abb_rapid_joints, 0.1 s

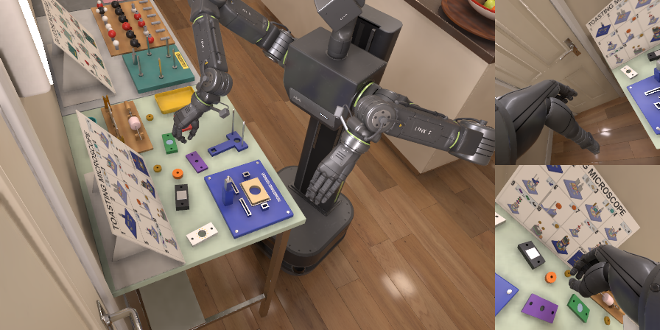R joints 137 31 -132 112 84 -66 94, 531 -155 156, -2 -3 -100, 94 -34 -1, 5, tips 13 33 102, 19 50 104, 5 51 104, -8 34 55, -18 33 49. L joints 150 64 -118 111 98 -79 42, 470 281 297, 0 0 -100, -100 4 0, 81, tips 13 10 103, 18 -89 104, 3 -90 105, -11 -90 102, -24 -88 86. Torso joints 609. Base. Camera 1048 530 1046, -49 -42 -76, -70 71 6
T_ROB_R: MoveAbsJ [136.8,31.0,-132.1,111.5,83.9,-65.8,94.1], vmax, fine, tool0;
T_ROB_R: g_MoveTo 4.7;
T_ROB_R: Set_thumb [13.4,33.0,102.3];
T_ROB_R: Set_index [19.3,49.8,104.3];
T_ROB_R: Set_middle [5.3,50.9,103.7];
T_ROB_R: Set_ring [-8.4,33.9,54.6];
T_ROB_R: Set_little [-18.0,32.8,49.0];
T_ROB_L: MoveAbsJ [150.0,64.1,-118.4,111.3,97.5,-78.6,42.1], vmax, fine, tool0;
T_ROB_L: g_MoveTo 80.6;
T_ROB_L: Set_thumb [12.6,10.3,103.3];
T_ROB_L: Set_index [17.7,-89.0,104.3];
T_ROB_L: Set_middle [3.3,-89.5,105.2];
T_ROB_L: Set_ring [-10.5,-90.1,102.1];
T_ROB_L: Set_little [-23.7,-87.9,85.7];
Set_torso [608.7];
Set_base [0.0,0.0,0.0];

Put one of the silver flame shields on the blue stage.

T_ROB_R: MoveAbsJ [133.3,42.1,-132.8,108.4,78.1,-64.7,84.2], vmax, fine, tool0;
T_ROB_R: g_MoveTo 15.9;
T_ROB_R: Set_thumb [12.7,25.1,104.4];
T_ROB_R: Set_index [19.7,53.8,105.2];
T_ROB_R: Set_middle [5.8,53.9,104.9];
T_ROB_R: Set_ring [-8.9,33.9,55.3];
T_ROB_R: Set_little [-17.9,32.8,50.1];
T_ROB_L: MoveAbsJ [150.0,64.1,-118.4,111.3,97.5,-78.6,42.2], vmax, fine, tool0;
Set_base [0.1,-0.1,0.0];
